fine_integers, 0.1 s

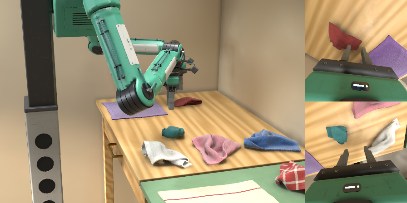R 372 -139 309, -2 -1 -100, -17 -99 2, 50. L 554 315 236, 10 -5 -99, -87 -48 -7, 34. Base. Camera -136 -1748 846, 25 92 -30, 97 -26 0
37156,-13916,30889,31145,-2643,-335,5028,55366,31464,23579,-26911,15947,-1798,3439,0,0,0

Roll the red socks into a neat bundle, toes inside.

37159,-13939,30879,31148,-2644,-339,5028,54814,31323,22768,-25931,17571,-1120,3440,4,-7,2
